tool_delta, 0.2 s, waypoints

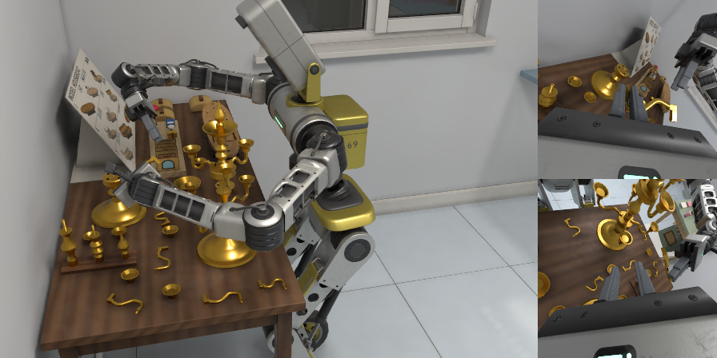R -325 675 1434, 47 67 -57, -9 -61 -79, 28. L -377 715 1263, -47 29 83, 68 -49 55, 9. Base. Camera 1743, 0 50 87, 100 1 0

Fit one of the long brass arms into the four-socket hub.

R500500500 L495526544479507507492
